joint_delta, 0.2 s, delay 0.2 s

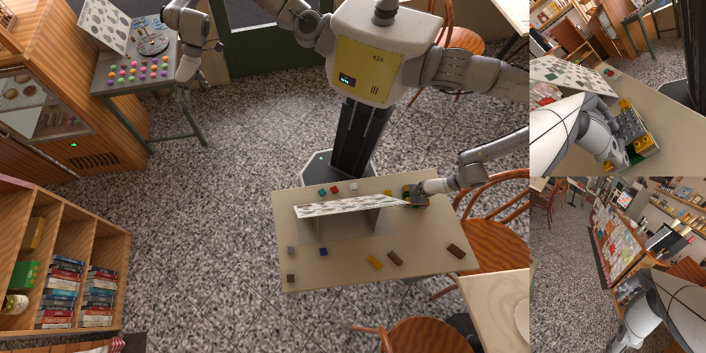R joints 56 112 -48 112 -82 56 -157, 503 -438 555, 0 0 -100, 100 0 0, 104, tips 9 -10 133, 25 112 135, 6 113 135, -11 113 131. L joints -39 80 -42 120 25 1 -7, 145 407 62, -1 0 -100, -55 84 0, 7, tips 17 -34 121, 19 -66 122, 7 -49 68, -11 -47 60. Torso joints 866. Base. Camera 886 225 1268, -32 -34 -88, -58 81 -11

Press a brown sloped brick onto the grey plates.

R500500500500499500501500m500500500 L501500499499500500499505t499504501i499496501m500502508r500503507 B500500500
